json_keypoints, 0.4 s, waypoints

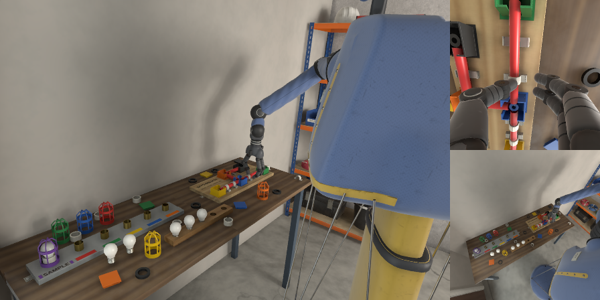R 430 -646 65, 4 -3 -100, -89 45 -5, 31, tips 0 -26 174, 15 27 178, -15 27 178. Base. Camera 239 964 744, 21 -92 -32, -97 -23 5
{"arm": {"points": [424.5, -642.2, 185.3, 452.4, -657.5, 66.8, 407.0, -634.4, 64.2], "thumb": [0.0, -26.3, 174.3], "index": [15.2, 27.2, 177.7], "middle": [-15.2, 27.2, 177.7]}, "base": [0.0, 0.0, 0.000]}

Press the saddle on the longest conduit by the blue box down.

{"arm": {"points": [426.5, -643.1, 182.8, 452.8, -657.9, 63.1, 401.6, -630.7, 62.5], "thumb": [0.0, -33.6, 179.7], "index": [15.2, 27.6, 177.8], "middle": [-15.2, 26.5, 177.6]}, "base": [0.1, 0.1, 0.000]}
